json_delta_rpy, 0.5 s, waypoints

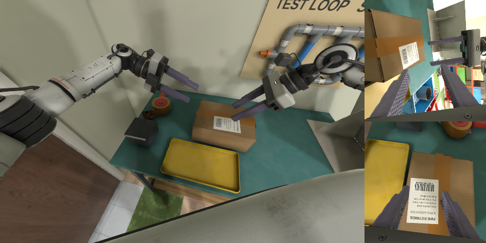R 417 -301 1001, 29 49 -82, 86 -51 1, 60. L 499 -139 1056, -40 -81 -42, -19 -38 91, 60. Base. Head -14 50. Camera 145 -19 1337, 62 -16 -77, -24 -97 0

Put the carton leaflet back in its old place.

{"right": {"position": {"x": -25.9, "y": -44.7, "z": 57.1}, "rotation": {"roll": 0.0, "pitch": 0.3, "yaw": 0.0}}, "left": {"position": {"x": 0.0, "y": -0.2, "z": 0.0}}, "base": {"forward": 0.1, "left": 0.1, "turn_left": 0.0}}
